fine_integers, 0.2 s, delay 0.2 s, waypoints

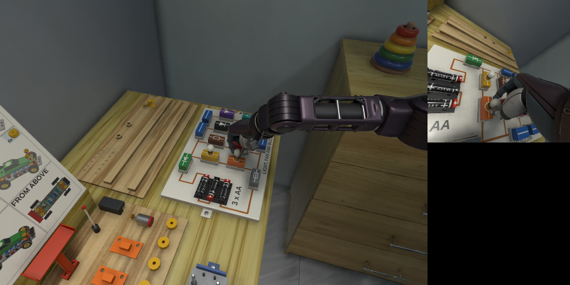R 499 -617 74, 1 0 -100, 46 -89 0, 5, tips 10 27 105, 16 51 106, 5 37 58, -9 35 52, -18 34 47. Base. Camera 679 -171 568, -18 -69 -70, -97 23 2
49933,-61712,7367,-30496,-7485,-93,484,978,2680,10520,1649,5106,10619,509,3742,5811,-861,3468,5211,-1831,3370,4676,0,0,0

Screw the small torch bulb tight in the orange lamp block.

49912,-61686,7387,-30499,-7344,35,489,1504,2405,10500,1274,5408,10603,510,3743,5864,-865,3471,5227,-1800,3372,4677,-46,29,1
